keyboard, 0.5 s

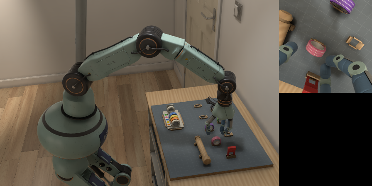R 310 949 1112, 0 100 1, 99 0 13, 34, tips 0 -58 147, 8 4 147, -7 4 147. Base. Camera 1041, -3 55 84, 100 6 0

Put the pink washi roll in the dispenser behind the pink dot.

> d2 s1 q1 x1
